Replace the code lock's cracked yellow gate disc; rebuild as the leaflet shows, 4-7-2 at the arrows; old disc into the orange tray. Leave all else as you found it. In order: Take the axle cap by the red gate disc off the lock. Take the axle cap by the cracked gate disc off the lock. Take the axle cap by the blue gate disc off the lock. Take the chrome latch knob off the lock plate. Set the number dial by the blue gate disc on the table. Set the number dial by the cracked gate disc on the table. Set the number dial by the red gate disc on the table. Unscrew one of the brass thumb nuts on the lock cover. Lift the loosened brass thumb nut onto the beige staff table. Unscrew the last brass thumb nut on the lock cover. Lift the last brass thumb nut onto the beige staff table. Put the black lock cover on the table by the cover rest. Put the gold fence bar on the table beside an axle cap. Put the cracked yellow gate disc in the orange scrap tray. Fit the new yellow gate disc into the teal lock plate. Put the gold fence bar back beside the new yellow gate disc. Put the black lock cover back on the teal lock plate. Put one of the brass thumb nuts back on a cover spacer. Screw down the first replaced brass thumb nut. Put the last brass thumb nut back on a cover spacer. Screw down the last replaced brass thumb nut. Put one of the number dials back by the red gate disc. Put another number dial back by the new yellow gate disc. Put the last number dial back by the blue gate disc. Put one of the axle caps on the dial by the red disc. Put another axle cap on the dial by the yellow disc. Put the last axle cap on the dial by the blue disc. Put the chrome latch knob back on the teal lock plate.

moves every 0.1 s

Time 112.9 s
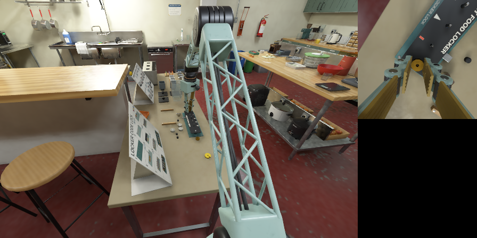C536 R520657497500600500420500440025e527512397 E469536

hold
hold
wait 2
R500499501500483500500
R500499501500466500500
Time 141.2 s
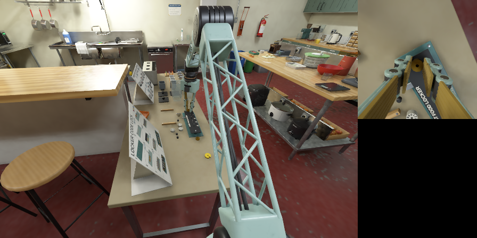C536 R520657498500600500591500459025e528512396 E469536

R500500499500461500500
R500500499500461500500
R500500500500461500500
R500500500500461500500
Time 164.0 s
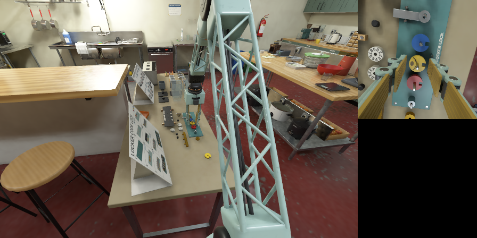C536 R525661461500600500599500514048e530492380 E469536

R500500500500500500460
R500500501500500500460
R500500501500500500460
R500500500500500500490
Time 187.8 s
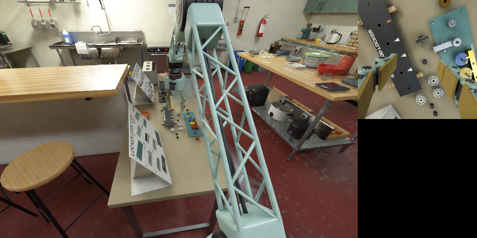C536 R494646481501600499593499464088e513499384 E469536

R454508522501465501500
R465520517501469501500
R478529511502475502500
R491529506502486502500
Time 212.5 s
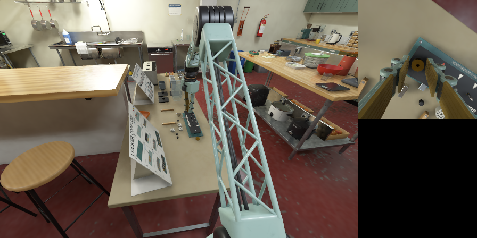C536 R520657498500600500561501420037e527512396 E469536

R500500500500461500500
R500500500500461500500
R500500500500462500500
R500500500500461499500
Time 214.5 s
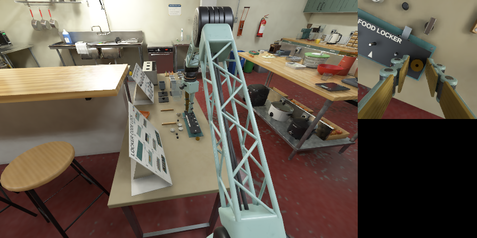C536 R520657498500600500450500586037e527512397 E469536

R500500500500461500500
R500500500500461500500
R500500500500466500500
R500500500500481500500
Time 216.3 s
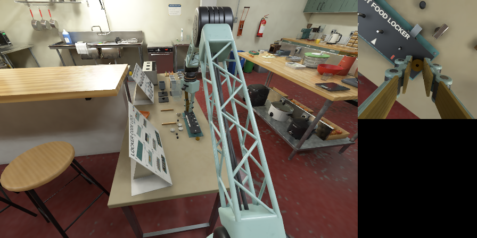C536 R520657498500600499438500579024e527512397 E469536

R499500500500539500500
R500500500500539500500
R500500500500539500500
R500500500500539500500
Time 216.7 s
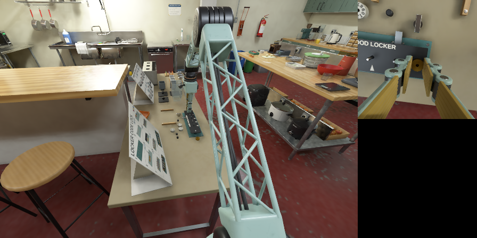C536 R520657498500600500494500600024e527512397 E469536

R499500500500539500500
R499500500500539500500
R499500501500539500500
R500500501500539500500
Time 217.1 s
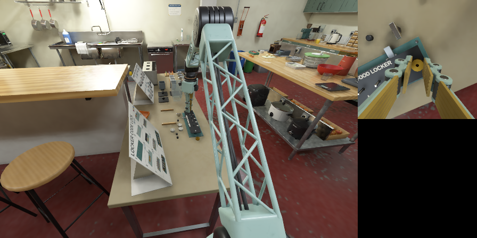C536 R520657498500600500552501586024e527512397 E469536

R500499501500539500500
R499499501500539500500
R499499501500539500500
R499499501500539500500
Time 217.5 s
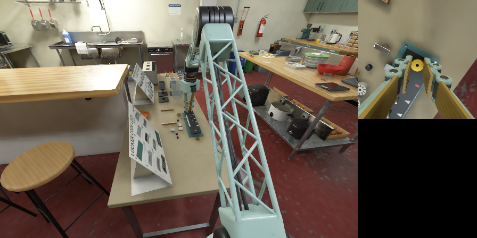C536 R520657498500600500591500541024e527512397 E469536

R499499501500539500500
R499499501500538500500
R500499501500539500500
R500499501500539500500
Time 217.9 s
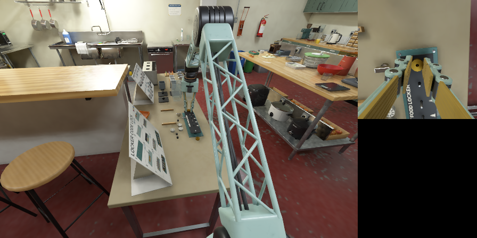C536 R520657498500600500598500482024e527512397 E469536

R499499501500539500500
R499499501500539500500
R499499501500539500500
R500499501500539500500
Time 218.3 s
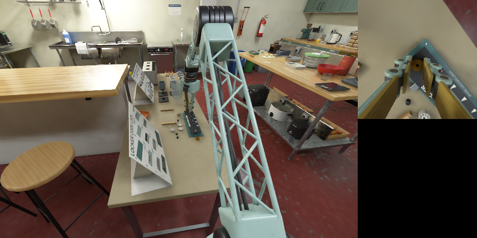C536 R520657498500600500571500429024e527512396 E469536

R500499501500539500500
R499499501500539500500
R499499501500539500500
R499499501500539500500
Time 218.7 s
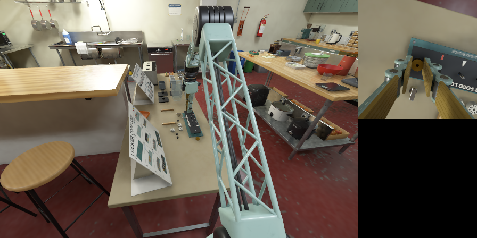C536 R520657498500600500526500403024e527512396 E469536

R500499501500539500500
R500499501500539500500
R500499501500539500500
R499499501500539500500
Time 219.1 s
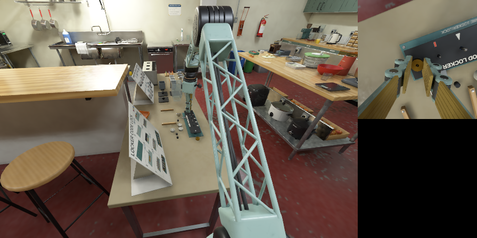C536 R520657498500600500459500409024e527512396 E469536

R499499501500539500500
R500499501500538500500
R500499501500538500500
R500499501500539500513
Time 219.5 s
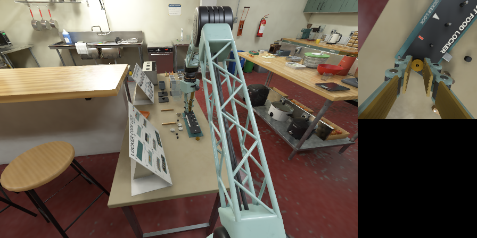C536 R520657498500600500415500448024e527512397 E469536

R499499501500529500500
R500499501500512500500
R500499500500502500500
hold
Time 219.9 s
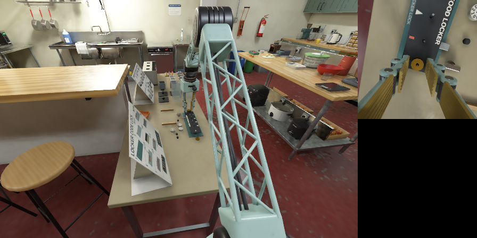C536 R520657498500600500404500472037e527512397 E469536

R500500500500489500500
R500500500500473500500
R500500500500463500500
R500500500500461500500
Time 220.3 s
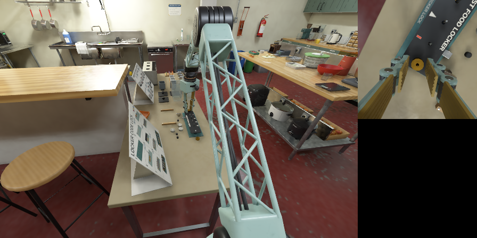C536 R520657498500600500419500441037e527512397 E469536

R500500500500461500500
R500500499500461500500
R500500499500461500500
R500500500500461500500
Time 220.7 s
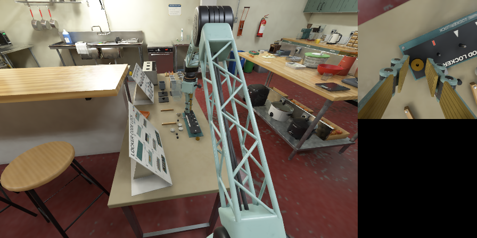C536 R519657498500600500467500406037e527512396 E469536

R500500500500461500500
R500500500500461500500
R500500500500461500500
R500500500500461500500
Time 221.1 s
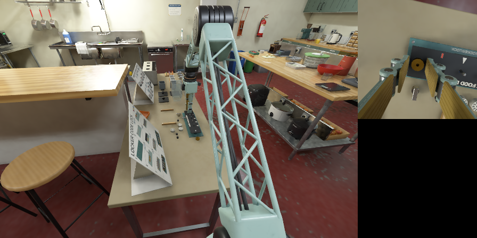C536 R519657498500600501527500404037e527512396 E469536

R500500500500461500500
R500500500500461500500
R500500500500462500500
R500500500500462500500
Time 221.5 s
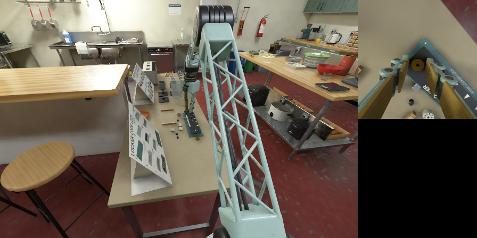C536 R519657498500600501577501436037e527512396 E469536

R500500500500461500500
R500500500500461500500
R500500500500461500500
R500500500500461499500
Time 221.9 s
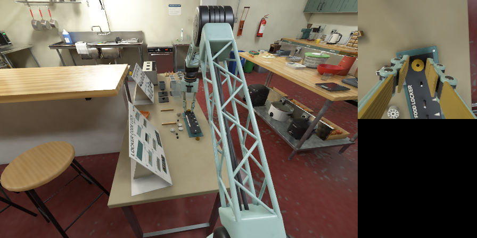C536 R519657498499600500600501491037e527512396 E469536

R500500500500461499500
R500500500500461500500
R501500500500461500500
R500500500500461500500
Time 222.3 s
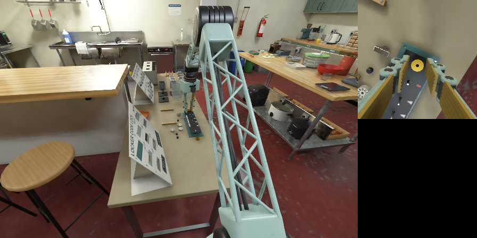C536 R520657498500600500587500549037e527512396 E469536

R500500500500461500500
R500500500500461500500
R500500500500462500500
R500500500500462500500
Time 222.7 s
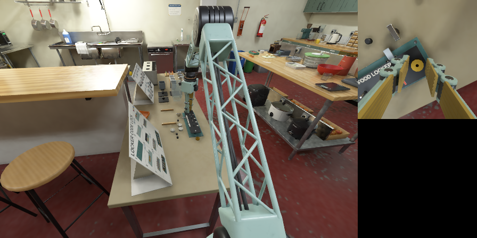C536 R520657498500600500544500590037e527512396 E469536

R500500500500461500500
R500500500500461500500
R500500500500461500500
R500500500500461500500
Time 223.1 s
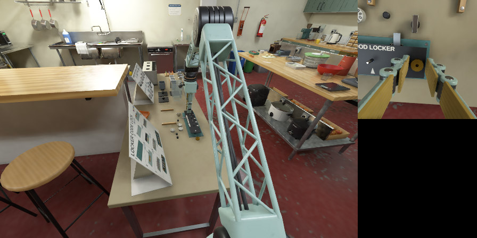C536 R520657498500600500485500599037e527512397 E469536

R500500500500461500500
R500500500500461500500
R500500500500461500500
R500500500500461500500
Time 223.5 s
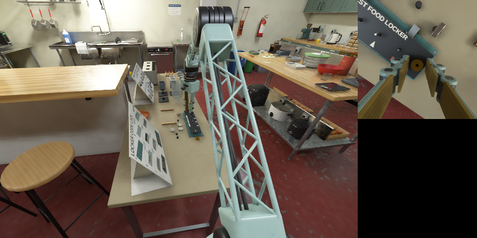C536 R520657498500600500431500573037e527512397 E469536

R500500500500466500500
R500500500500481500500
hold
hold
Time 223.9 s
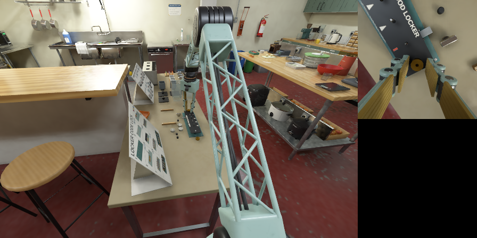C536 R520657498500600500412500547037e527512397 E469536

R500500500500501500463
hold
hold
hold
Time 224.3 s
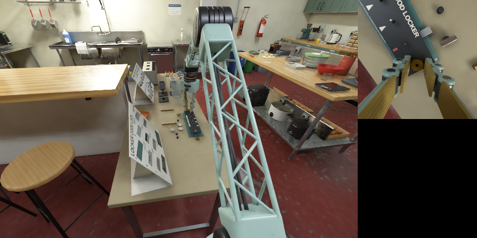C536 R520657498500600499412500548025e527512397 E469536

hold
hold
hold
hold
R500500501500517500500
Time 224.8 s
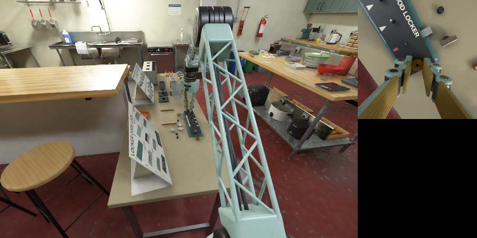C536 R520657498500600500414500550024e527512397 E469536

R500500501500534500500
R500500501500539500500
R500500501500539500500
R499500501500540500500
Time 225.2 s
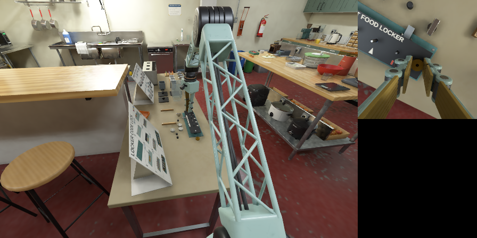C536 R520657498500600500457500590024e527512397 E469536

R499500501500540500500
R500500501500539500500
R500500501500539500500
R500500501500540500500
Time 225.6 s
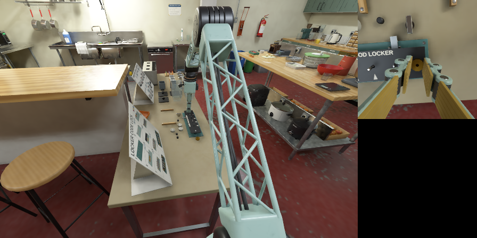C536 R520657498500600500515500599024e527512397 E469536

R499500501500540500500
R499500500500540500500
R500500500500540500500
R500500501500540500500
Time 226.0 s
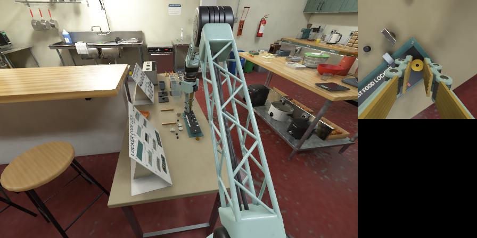C536 R520657498500600500569500572024e527512397 E469536

R500500501500539500500
R499500501500539500500
R499500500500539500500
R499500500500539500500
